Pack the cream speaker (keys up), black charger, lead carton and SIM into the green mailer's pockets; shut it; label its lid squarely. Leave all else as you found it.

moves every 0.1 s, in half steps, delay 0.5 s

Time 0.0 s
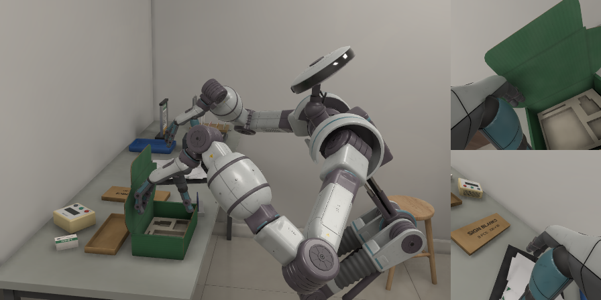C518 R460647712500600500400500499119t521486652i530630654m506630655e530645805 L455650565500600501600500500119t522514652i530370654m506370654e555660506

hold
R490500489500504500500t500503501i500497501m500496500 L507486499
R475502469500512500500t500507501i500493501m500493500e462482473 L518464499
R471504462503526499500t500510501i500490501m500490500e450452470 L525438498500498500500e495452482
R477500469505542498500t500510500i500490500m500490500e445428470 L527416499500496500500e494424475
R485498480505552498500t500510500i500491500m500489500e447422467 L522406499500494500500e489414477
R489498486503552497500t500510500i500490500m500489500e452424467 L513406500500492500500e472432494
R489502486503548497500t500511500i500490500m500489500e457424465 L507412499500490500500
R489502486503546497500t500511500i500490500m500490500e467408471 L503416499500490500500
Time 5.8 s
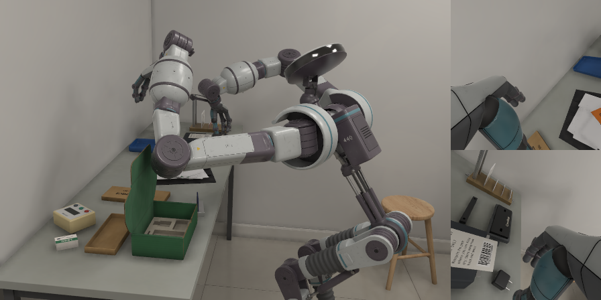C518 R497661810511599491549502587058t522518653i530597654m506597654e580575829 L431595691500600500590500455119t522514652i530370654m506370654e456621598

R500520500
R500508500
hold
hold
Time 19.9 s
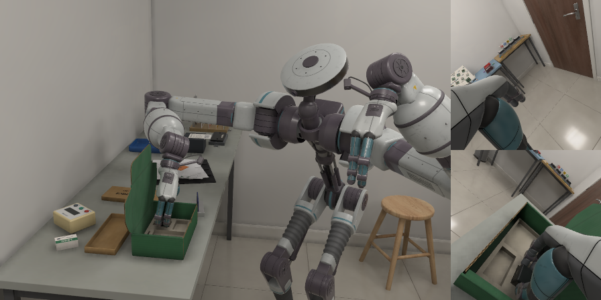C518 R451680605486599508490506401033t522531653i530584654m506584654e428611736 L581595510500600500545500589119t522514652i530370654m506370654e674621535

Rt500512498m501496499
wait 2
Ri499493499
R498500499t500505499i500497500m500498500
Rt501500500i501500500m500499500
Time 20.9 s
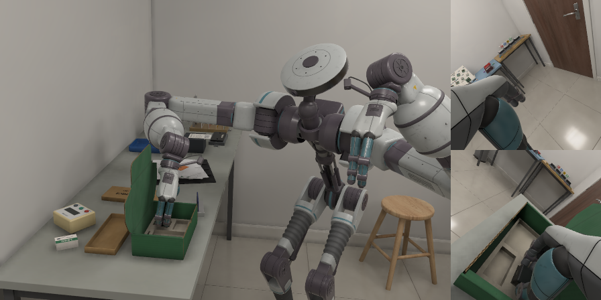C518 R451679605486599508490506401033t522530654i530584654m507585654e428611736 L581595510500600500545500589119t522514652i530370654m506370654e674621535

Rt500498500i500503500m500503500
Rt500497500i500504500
Rt500498500
hold
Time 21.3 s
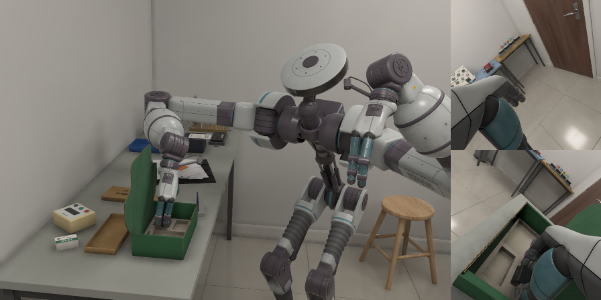C518 R451679604486599508490506401036t522528654i530585654m507586655e428611736 L581595510500600500545500589119t522514652i530370654m506370654e674621535

R501498498
R501496498
R502484496i500499500
R503466495t500501500
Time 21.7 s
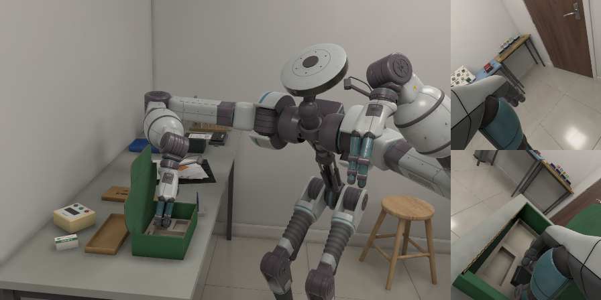C518 R451679604486599508490506401040t522527654i530588654m507588655e428611736 L581595510500600500545500589119t522514652i530370654m506370654e674621535

R506444492m499500500
R509422486
R509406485t500499500i500502500m500502500e499464479 Le500500500
R507396481t499500500i499500500m500500499e500456476
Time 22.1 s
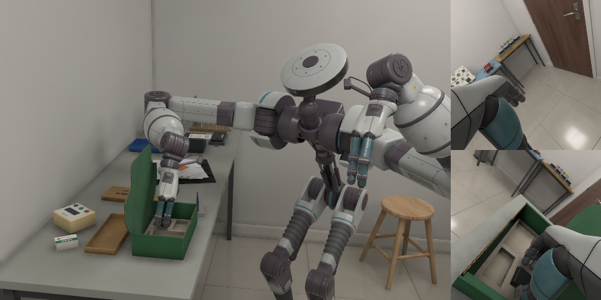C518 R451679604486599508490506401043t522526654i530589655m506589655e428611736 L581595510500600500545500589119t522514652i530370654m506370654e674621535

R502392481t500497500i500503500m500503500e500460476
R497392483t499500500i500501500m500501500e502458477
R495392482t500497500i500503500m500503500
R493390481t500499500i500501500m500501500
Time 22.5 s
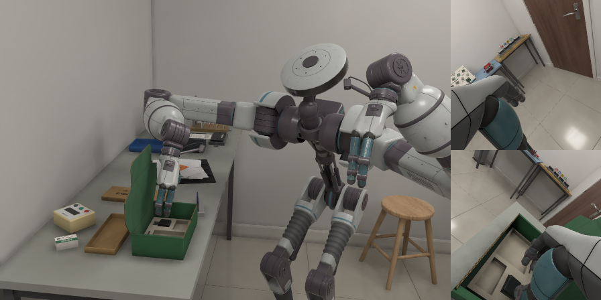C518 R452665602486599507490506401041t522527654i530588654m506589655e428608734 L581595510500600500545500589119t522514652i530370654m506370654e674621535

R493390481t500497500i500503500m500503500
R492392483t500500499i500501500m500501500e506454468
R491394482501502498500t500497500i500503500m500503500e508450468
R485392480500506500500t500499500i500501500m500501500e505464460
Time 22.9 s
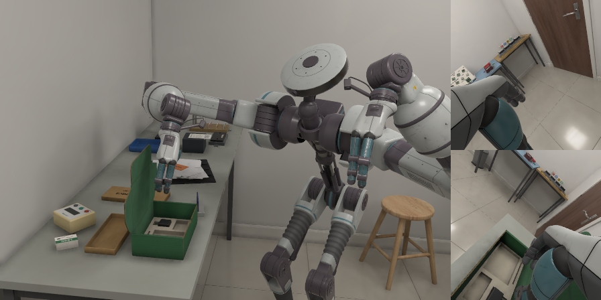C518 R452642598486599508490506401045t521525654i530591655m506591654e428599729 L581595510500600500545500589119t522514652i530370654m506370654e674621535

R471404473498514499500t500496500i500503500m500503500e502480453
R450422466497526497500t500499500i500501500m500501500
R435448463497536497500t500497500i500503500m500503500
R433472464496542498500t500494500i500506500m500505500
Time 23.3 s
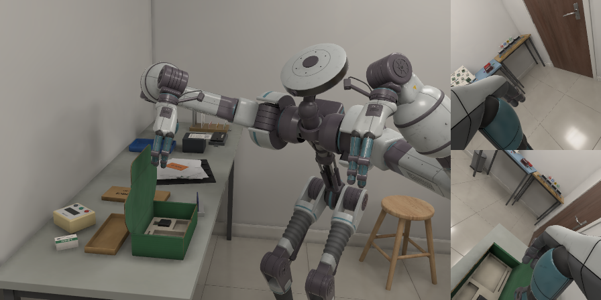C518 R451618594487599508490506401049t521524653i530593655m506593654e429591723 L581595510500600500545500589119t522514652i530370654m506370654e674621535

R431492468495544497500t500491500i500509500m500509500
R430504470494544499500t500489500i500510500m500510500
R429518472494542499500t500489500i500510500m500510500
R426526474495542497500e500500480
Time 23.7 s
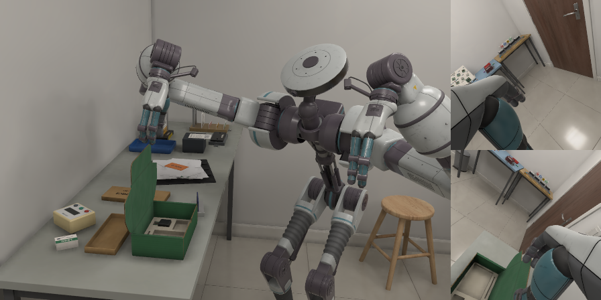C518 R443599587490599508476506403054t521521653i530596655m506596654e430584714 L581595510500600500545500589119t522514652i530370654m506370654e674621535

R422538477495542497500e500500480
R419552480494542499500
R417570488496538500500
R420582496497530501500
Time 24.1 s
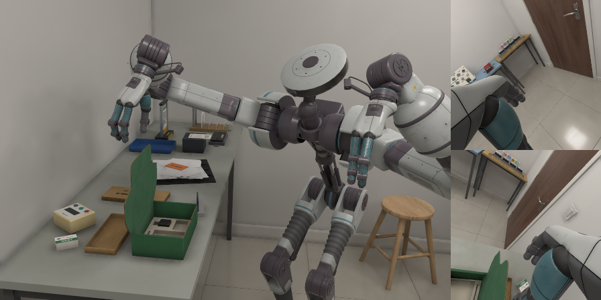C518 R429597581495600507447504415075t521510653i530606655m506606655e431581707 L581595510500600500545500589119t522514652i530370654m506370654e674621535

R428592502497522501500
R436596510497516501500
R441598512497512503500
R443596513497510503500e492534518
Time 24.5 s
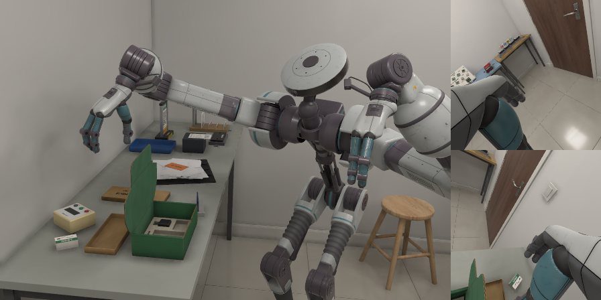C518 R412606576500600504424503435086t521505653i530611655m506611654e431582702 L581595510500600500545500589119t522514652i530370654m506370654e674621535

R443596513497512501500
R443594513497512501500
R444596511498512499500
R444594511498512499500
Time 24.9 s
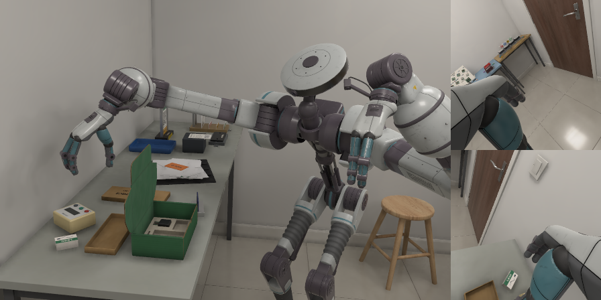C518 R397625577501600503415502448086t521505653i530611655m506611654e428590702 L581595510500600500545500589119t522514652i530370654m506370654e674621535

R451580510497510501500
R464560507
R480532506499504502500
R492512503
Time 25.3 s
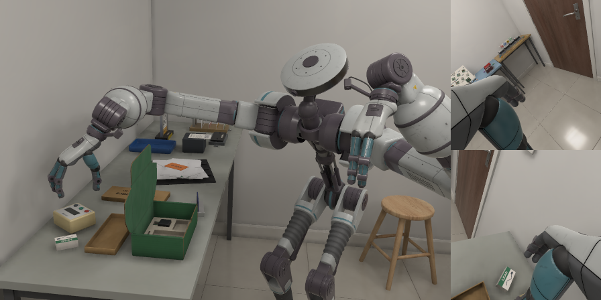C518 R385645580500600502411501455086t521505653i530611655m506611654e427598705 L581595510500600500545500589119t522514652i530370654m506370654e674621535

R500502500
hold
hold
R501510494500498500500
